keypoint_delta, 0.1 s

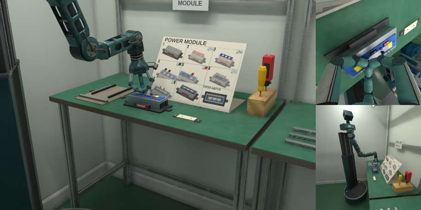R -71 444 1379, 17 87 -47, 0 -48 -88, 3, tips 0 -10 136, 9 5 137, -9 5 137. Base. Camera 1303, 0 34 94, 100 1 0

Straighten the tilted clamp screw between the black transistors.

R504494490491507516493514522t500502498i496498497m504498497 B500500500
